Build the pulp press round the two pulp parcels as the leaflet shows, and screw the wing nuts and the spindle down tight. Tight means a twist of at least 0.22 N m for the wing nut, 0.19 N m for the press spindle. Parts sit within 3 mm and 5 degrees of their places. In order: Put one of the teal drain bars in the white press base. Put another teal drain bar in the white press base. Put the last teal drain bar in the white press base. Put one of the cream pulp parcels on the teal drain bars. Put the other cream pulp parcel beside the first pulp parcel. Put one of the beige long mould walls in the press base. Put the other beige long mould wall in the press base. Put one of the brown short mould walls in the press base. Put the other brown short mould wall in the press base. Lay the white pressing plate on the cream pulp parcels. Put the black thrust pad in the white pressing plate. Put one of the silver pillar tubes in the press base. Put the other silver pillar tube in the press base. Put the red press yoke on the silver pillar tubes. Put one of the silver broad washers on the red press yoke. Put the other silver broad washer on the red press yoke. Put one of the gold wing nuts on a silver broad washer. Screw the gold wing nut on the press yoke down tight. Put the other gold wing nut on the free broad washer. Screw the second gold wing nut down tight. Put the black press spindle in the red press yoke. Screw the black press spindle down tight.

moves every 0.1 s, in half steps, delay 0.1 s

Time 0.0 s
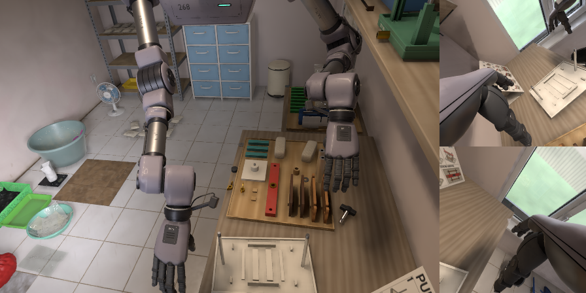C537 R468662347500600500478500402096t515488623i526605624m505606625r484606622l460602603e451583445 L566635396500600500521500598096t515512623i526395624m505394625r484394622l460398603e600586496

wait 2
Rr501490501l500498501
Rr504458494l505476507
Rr505436467l511447495
Rr504447447l512439467
Rr501476456l508460453
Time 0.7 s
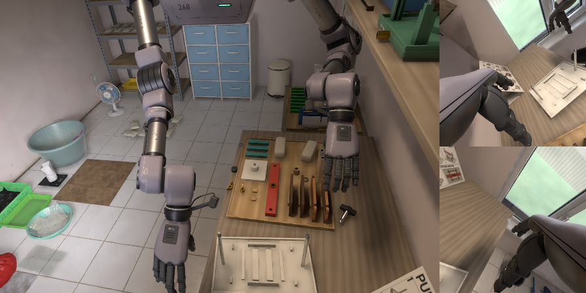C537 R468662347500600500479500402096t515488623i526605624m505606625r488564615l466577610e451583445 L566635396500600500521500598096t515512623i526395624m505394625r484394622l460398603e600586496

Rr500496477l502488465
Rr500499493l499501484
Rr500500495l500501494
R498500500l500500496
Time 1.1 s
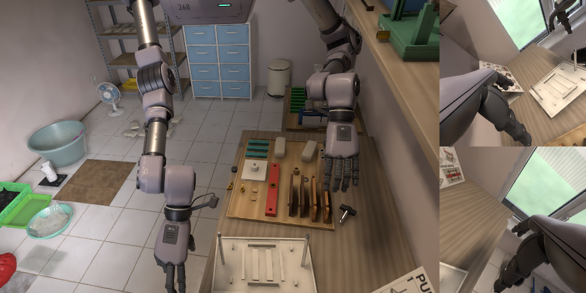C537 R468662347500600500478500402096t515488623i526605624m505606625r489539570l473537564e451583445 L566635396500600500521500598096t515512623i526395624m505394625r484394622l460398603e600586496

R489500496495500503500
R475502492488498508500
R458504487481496515500
R442502482476494522500
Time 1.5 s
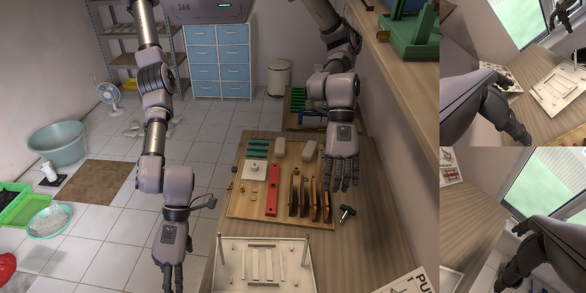C537 R466663346498600496479496402096t515488623i526605624m505606625r489540566l473537560e450584446 L566635396500600500521500598096t515512623i526395624m505394625r484394622l460398603e600586496

R432498480471492528500
R426492481464486530500
R421488487459480538500
R424484495458474542500
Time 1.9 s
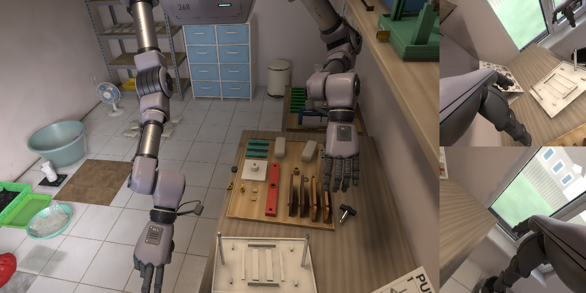C537 R452662341481595474489472405096t515488623i526605624m505606625r489540566l473537560e447589450 L566635396500600500521500598096t515512623i526395624m505394625r484394622l460398603e600586496

R432478505460466546500
R447474515462458546500
R467464517461452538500e473530550
R489442506464446520500
